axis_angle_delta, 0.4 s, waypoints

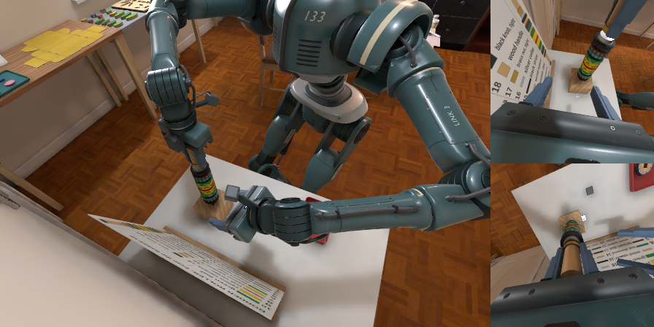R 490 60 278, 0 0 -100, -35 94 0, 29. L 497 189 221, 27 -75 -61, -94 -34 -1, 74. Base. Camera 580 454 728, -31 -53 -79, -80 59 -8

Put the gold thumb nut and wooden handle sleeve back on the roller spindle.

right position: 0.0 0.0 -0.3; rotation: 0.00 -0.01 -1.00 52.2; gripper: 1.9
left position: 0.0 0.0 0.0; rotation: -0.60 -0.71 -0.37 0.2
base: 0.0 0.0 0.0
